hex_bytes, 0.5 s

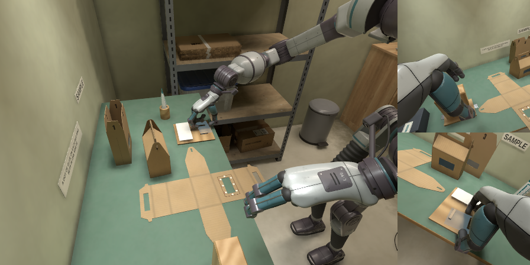R 23 686 903, 2 98 -18, -95 -4 -30, 29, tips 24 24 133, 25 92 135, 9 54 93. L 158 415 296, -27 92 28, 95 21 24, 90, tips 21 -3 153, 30 -113 155, 6 -113 154. Base. Camera 697, 0 62 78, 100 0 0

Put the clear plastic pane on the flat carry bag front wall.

800800800800800800CF08018278027FF7DD8018008017DB8008008008008008003EE800800800800800800800800800800800800
